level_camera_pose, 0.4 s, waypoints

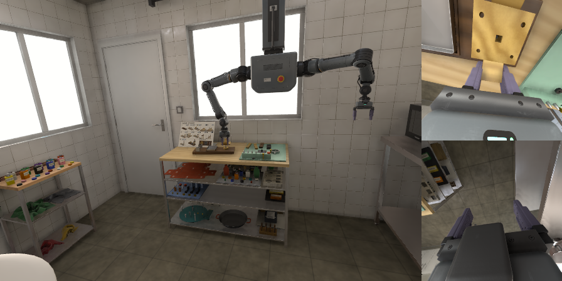R 1123 318 1601, 0 100 0, 95 0 -33, 94. L 101 552 1972, 0 100 0, 98 0 -17, 40. Base. Camera 655, -2 25 97, 100 7 0
R781580650500600500595500467094 L525638743500600500598500483040 B500500500

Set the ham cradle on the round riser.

R781579650 L524640743500600501599500483031
